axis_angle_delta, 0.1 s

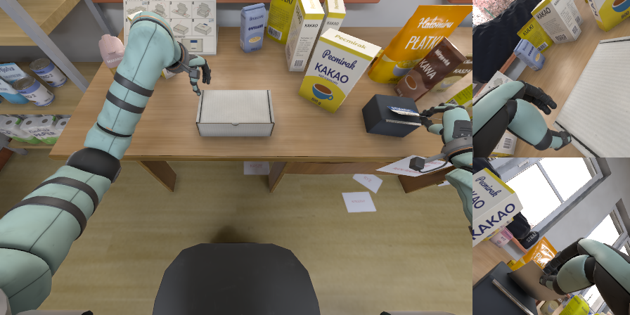R 499 -491 897, 73 -18 -66, 65 -12 75, 0, tips 13 35 103, 17 44 105, 3 45 105. L 628 102 886, 0 -6 -100, -93 37 -2, 40, tips 13 -13 104, 18 -66 105, 3 -66 105. Base. Head 0 48. Camera 191 -1 1250, 47 0 -88, 0 -100 0

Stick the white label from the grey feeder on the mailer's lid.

right position: 0.2 1.1 4.1; rotation: 0.09 -0.67 0.74 0.7; thumb: 0.1 0.9 -0.3; index: 0.0 -0.8 -0.4; middle: 0.0 -0.3 -0.1
left position: 0.1 0.0 -0.1; rotation: 0.19 0.98 0.09 0.1; gripper: 4.0; thumb: 0.0 0.0 0.0; index: 0.0 0.0 0.0; middle: 0.0 0.1 0.0
base: 0.0 0.0 0.0
